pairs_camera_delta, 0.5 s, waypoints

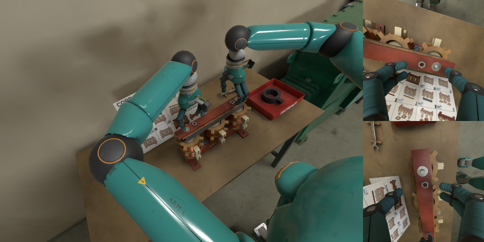R 207 -104 676, 17 61 78, 48 64 -60, 74, tips 0 -51 146, 12 38 140, -12 40 143. L 44 -8 632, 16 63 76, -73 59 -34, 74, tips 0 51 146, 12 -40 143, -12 -39 141. Base. Camera 755, -16 -62 -77

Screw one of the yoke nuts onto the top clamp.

R: position x=+0 y=+0 z=+0 rotation rx=-0.5 ry=-2.4 rz=-3.0 grip=-34 thumb thumb_x=+0 thumb_y=+19 thumb_z=-15 index index_x=+0 index_y=-15 index_z=-9 middle middle_x=+0 middle_y=-18 middle_z=-12 | L: position x=-2 y=+0 z=+0 rotation rx=-8.0 ry=-34.7 rz=-40.7 grip=-34 thumb thumb_x=+0 thumb_y=-19 thumb_z=-16 index index_x=+0 index_y=+17 index_z=-12 middle middle_x=+0 middle_y=+16 middle_z=-11 | base forward=+0 left=+0 turn_left=+0.0
